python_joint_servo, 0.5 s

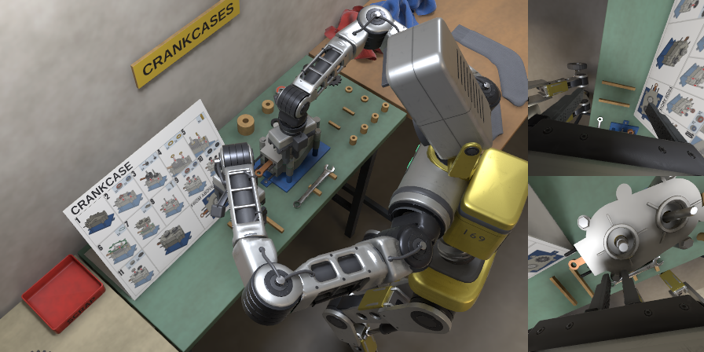R joints 101 14 -99 96 101 -82 106, 404 7 127, 0 0 -100, -43 -90 0, 20. L joints 122 56 -112 110 108 -88 130, 407 247 192, 0 0 -100, 98 -19 0, 110. Torso joints 381. Base. Camera 40 769 1282, 28 -48 -83, -87 -50 0
right.servo_j([1.768, 0.236, -1.732, 1.671, 1.756, -1.439, 1.849])
right.gripper.move(0.020)
left.servo_j([2.121, 0.974, -1.960, 1.925, 1.877, -1.539, 2.263])
left.gripper.move(0.110)
torso.move(0.381)
base.move(0.000, 0.000, 0.000)

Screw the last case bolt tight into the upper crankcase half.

right.servo_j([1.718, 0.240, -1.677, 1.669, 1.710, -1.488, 0.794])
left.servo_j([2.119, 0.975, -1.962, 1.926, 1.875, -1.536, 2.264])
torso.move(0.382)
